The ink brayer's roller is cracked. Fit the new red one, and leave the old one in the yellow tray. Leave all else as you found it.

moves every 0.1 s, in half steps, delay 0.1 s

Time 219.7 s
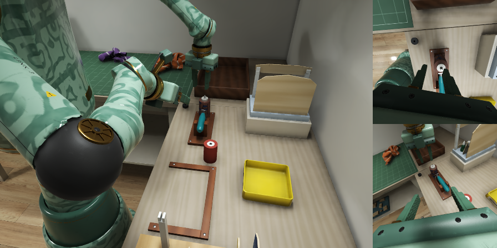C536 R489592412537562569588500453075e468548302 L513610462499600500589501454038e461521498

hold
hold
L500500500
hold
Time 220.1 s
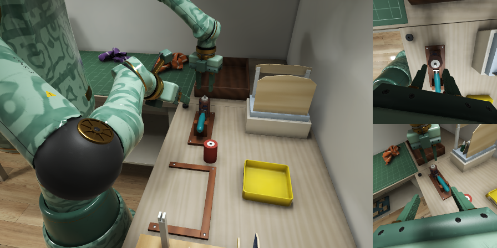C536 R489592412537562569588500453075e468548302 L514610460500600500589500454038e462521497

hold
L497506501
L497516501
L498528499
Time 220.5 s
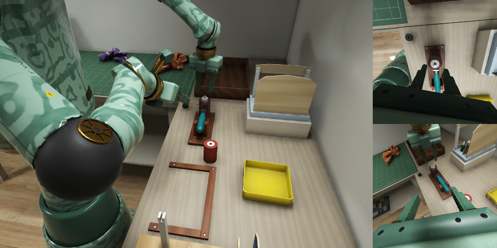C536 R489592412537562569588500453075e468548302 L514612460500600500589500454038e462522496

L498536499
L500534500
L500526500
L500516500
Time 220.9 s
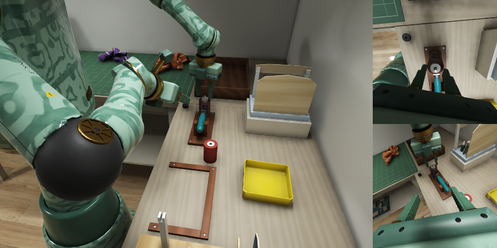C536 R489592412537562569588500453075e468548302 L514619460499600500589500454038e462527494

L500508500
hold
hold
L498500499500500500482
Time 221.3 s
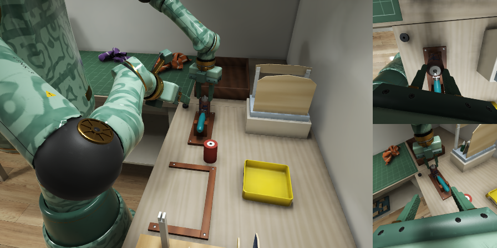C536 R489592412537562569588500453075e468548302 L514621460500600500589500454038e462528494

hold
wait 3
L500498500500500500495
hold
hold
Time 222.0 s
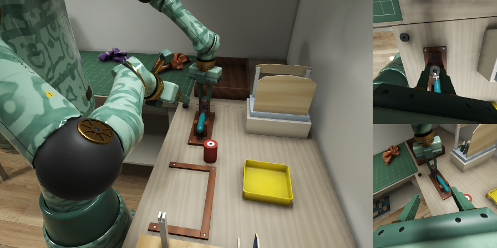C536 R489592412537562569588500453075e468548302 L514621460499600500589500454023e462528494

L497494501
L497486501
L500474500
L499462502
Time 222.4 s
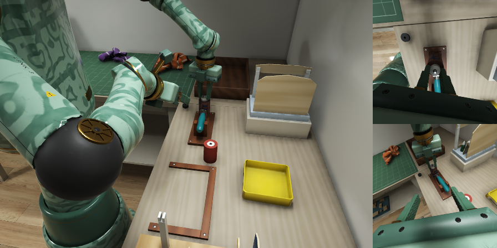C536 R489592412537562569588500453075e468548302 L514618460500600500589500454023e462526495

L494450508500500496500e493456525
L487444518499500488500
L474452537497500479500
R499500502 L463466551496500471500
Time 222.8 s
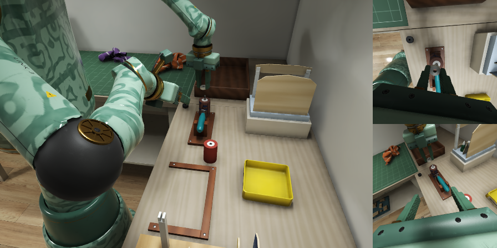C536 R489592412537562569588500453075e468548302 L511607464509600499588491454023e457516505

R507506514 L458474558496500467500
R515516529 L457480559495500464500
R527528550 L457482559493500464500e401520589
R538536571500498500500 L457482559495500464500e388530585
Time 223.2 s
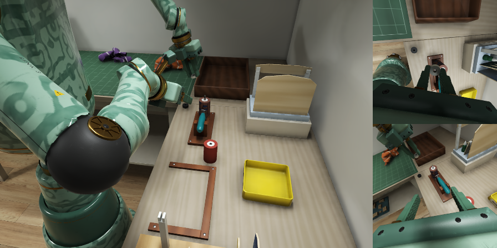C536 R492595418537562569588500453075e471551309 L502602477535593495583467455023e439515525

R542542581 L458482562495500463500
R543544582500498500500 L458480562495500463500
R544542580 L458478562495500463500
R543542578500498500500 L460480558496500465500
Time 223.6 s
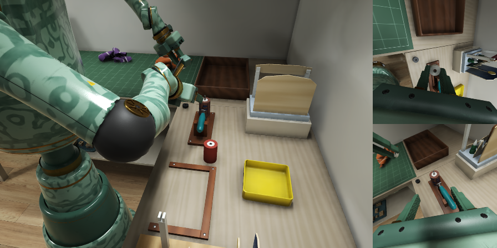C536 R502605436536562570589500454075e476555328 L492598491560580492570443456023e412520538

R541544574 L468484545497500472500
R536544565e498514581 L478490529500500482500
R526534548e494514561 L489496515500500491500
R516522527
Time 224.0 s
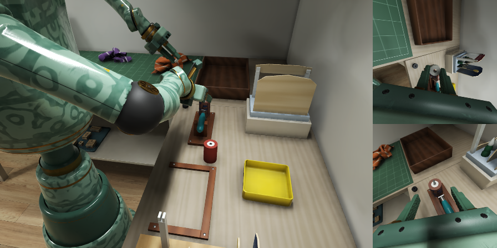C536 R509614451535562570589500455075e476557345 L487595498571570491561433457023e398521540

R506510511
R501502503
hold
hold
hold
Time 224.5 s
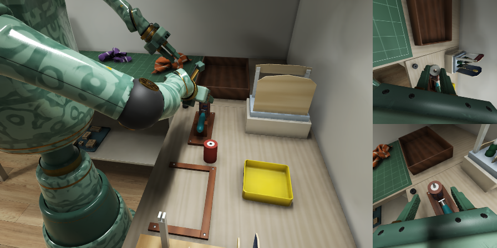C536 R510616452535562570589500455075e476557347 L487595498571570491561433457023e397521540

hold
hold
L503500499
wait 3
R503510508
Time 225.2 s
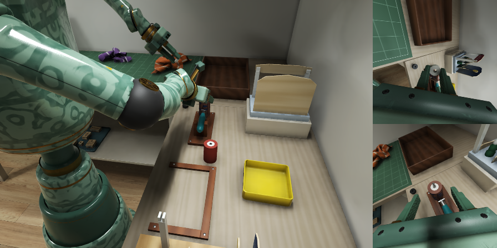C536 R510616452535562570589500455075e476557347 L487595498571570491561433457023e398521540

R507524519
R514538531
R518548537
R515544534
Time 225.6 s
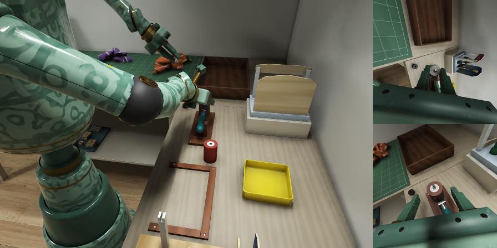C536 R513622457535562570589500455075e474559357 L487595498571570491561433457023e398521540

R510532527 L498498499
R508520517 L498498499
R505512509
hold
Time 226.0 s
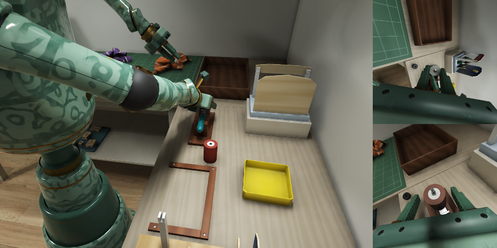C536 R515629463535562570589500455075e471558366 L487595498571570491561433457023e398521540

hold
R500500500500500500462
hold
hold
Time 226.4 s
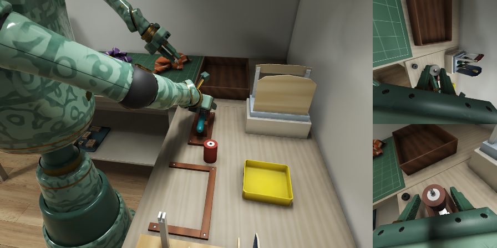C536 R515629463535562570589500455044e471558367 L487595498571570491561433457023e398521540

hold
hold
R500498500500500500492
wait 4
R498498499
R498496499
hold
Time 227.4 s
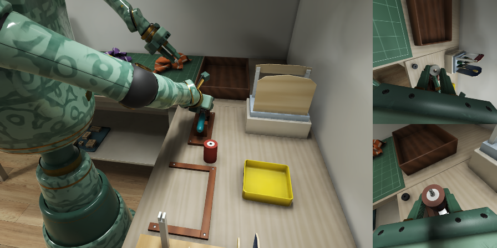C536 R515629463535562570589500455043e471558367 L487595498571570491561433457023e398521540

R498498499
hold
hold
R498494499
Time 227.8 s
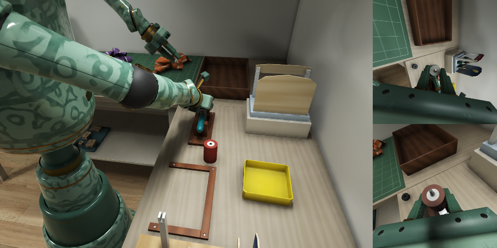C536 R515629463535562570589500455043e471558366 L487595498571570491561433457023e398521540

R498486499
R498474499
R498466499
R500462500
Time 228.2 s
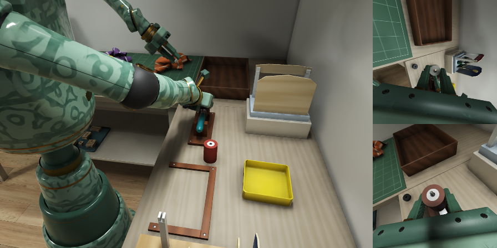C536 R515625463535562570589500455043e473557364 L487595498571570491561433457023e398521540

R500464500
R500464500
R498464499
R498462499e509490486
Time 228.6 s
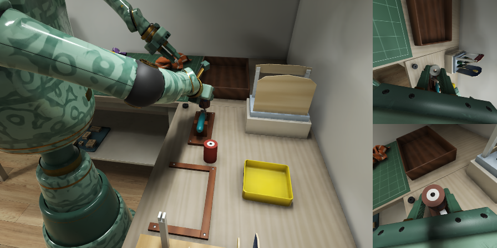C536 R515617463535562570589500455043e476553361 L487595498571570491561433457023e398521540

R500462500
R501456498
R502450492
R510448474500502500500
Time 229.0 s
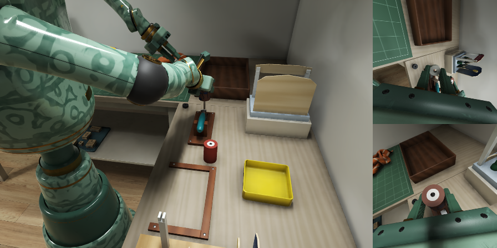C536 R515608462535562570589500455043e479549357 L487595498571570491561433457023e398521540

R521454450500506500500
R532476427500508500500
R540498409500508500500
R543510403502510501500
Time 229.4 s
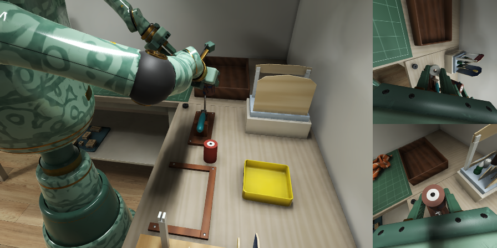C536 R521601450538563568587500451043e482545343 L487595498571570491561433457023e398521540

R544512401500510500500
R541510402500510500500
R541510402500510500500e489496433
R544510401500510500500
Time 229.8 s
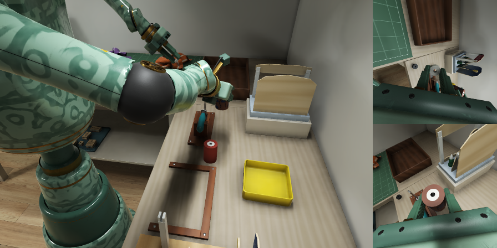C536 R530604428543562565583500444043e481544327 L487595498571570491561433457023e398521540

R544510401500510500500
R543510403500510500500
R543512403500510500500
R544510401500510500500
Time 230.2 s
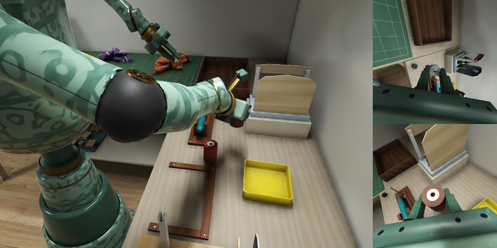C536 R540606407548562562579500438043e479540316 L487595498571570491561433457023e398521540

R542510400498512499500
R540516404498512499500
R538526409500510500500
R532544427500508500500
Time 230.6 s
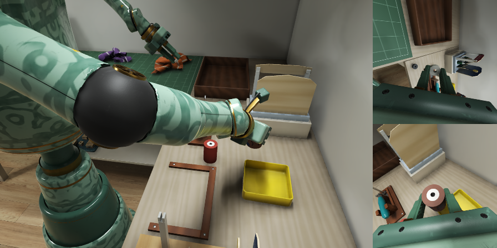C536 R549610385553563557573500432043e478535310 L487595498571570491561433457023e398521540

R524560447
R513560473498502499500
R504544491
R498522499500502500500
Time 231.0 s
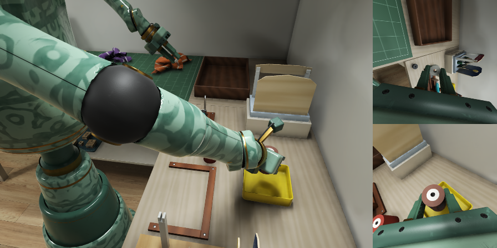C536 R554622376555563556572500430043e479540315 L487595498571570491561433457023e398521540

R498506499
hold
hold
R499508502
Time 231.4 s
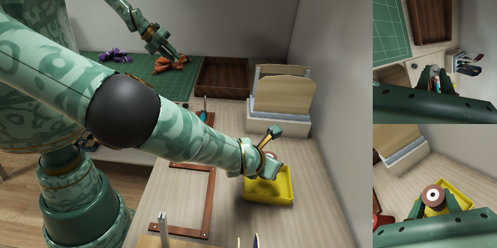C536 R554624376555563555571500430043e478541316 L487595498571570491561433457023e398521540

R499518502
R498532499
R498542499
R500538500e501524531
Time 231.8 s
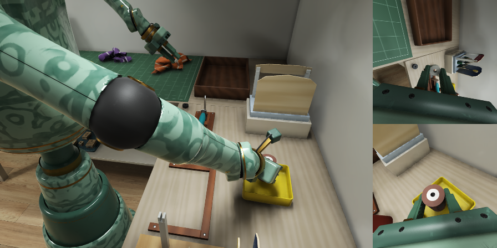C536 R554629376555563556571500430043e478546320 L487595498571570491561433457023e398521540

R500528500
R500514500
R498508499
hold
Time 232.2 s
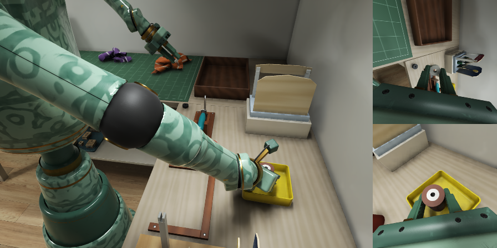C536 R554635376555563555571500430043e478548324 L487595498571570491561433457023e398521540

hold
hold
R498502499500500500527
hold
hold
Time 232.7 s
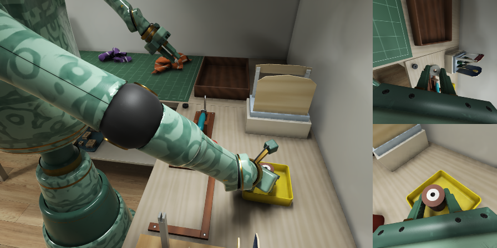C536 R554635376555562556571500430064e478549324 L487595498571570491561433457023e398521540

hold
R497492496
R493480492
R481462484
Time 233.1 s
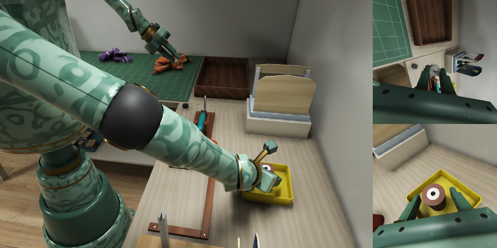C536 R553634375555562555571500430070e478547321 L487595498571570491561433457023e398521540

R466442478500498500500
R449434487500494500500
R433442506500490500500
R422460525500488500500
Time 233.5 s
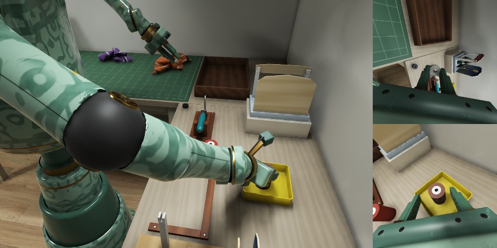C536 R547624372554563556572500431070e473543306 L487595498571570491561433457023e398521540

R416476543500486500500
R414490552502484501500
R416502558502482501500
R419512559500482500500
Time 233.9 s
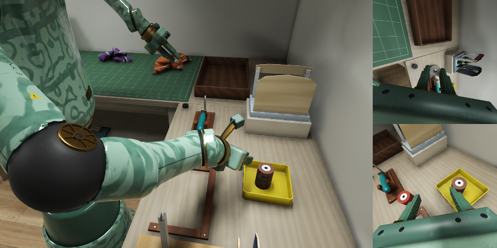C536 R527618381547563562580500439070e463548296 L487595498571570491561433457023e398521540

R426518560500484500500
R438518553500488500500
R455514539502492501500
R475508521502494501500
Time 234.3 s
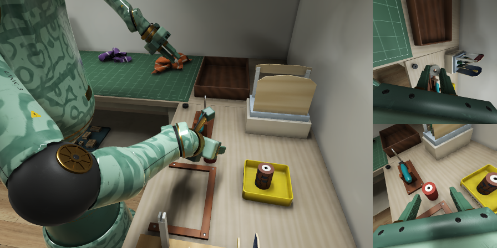C536 R512622393541563566585500448070e460555299 L487595498571570491561433457023e398521540

hold
hold
R500500500
hold
R503506504
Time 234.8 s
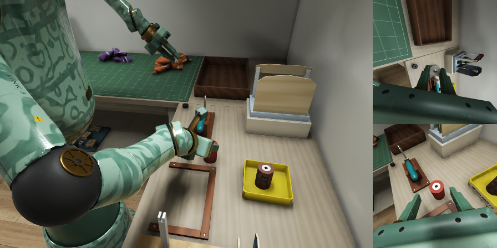C536 R510622395539563567586500450070e461556299 L487595498571570491561433457023e398521540

R508516511
R514528522
R521542532
R522546532
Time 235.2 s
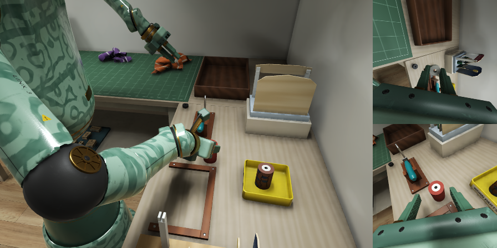C536 R512627399539563568587500450070e463559306 L487595498571570491561433457023e398521540

R520538527
R513526519
R508514511
R505508504
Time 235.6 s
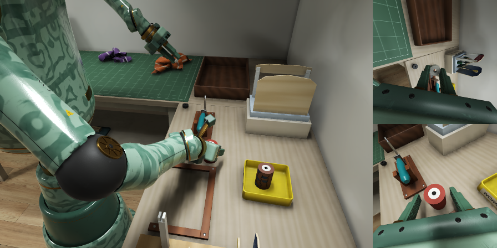C536 R516635404539563568587500450070e465562313 L487595498571570491561433457023e398521540

R501502503
hold
hold
R501500498500500500466
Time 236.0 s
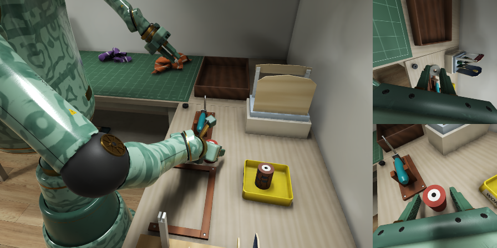C536 R517636405539563567587500450070e465562314 L487595498571570491561433457023e398521540

hold
R500498500
hold
hold
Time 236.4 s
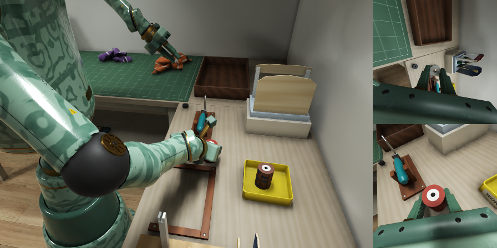C536 R517636405539563567587500450043e465562314 L487595498571570491561433457023e398521540

R498498499500500500492
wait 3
R500490500
R500476500
R500450500
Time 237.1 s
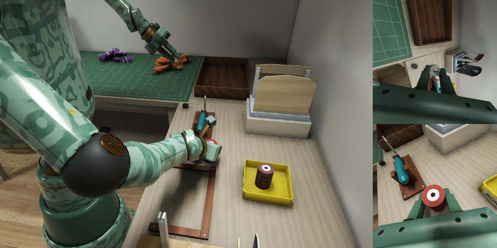C536 R517634405539563567586500450043e466561313 L487595498571570491561433457023e398521540

R497426501
R498412510e514462475
R498410523e518464489
R499420546500498500500e525474512
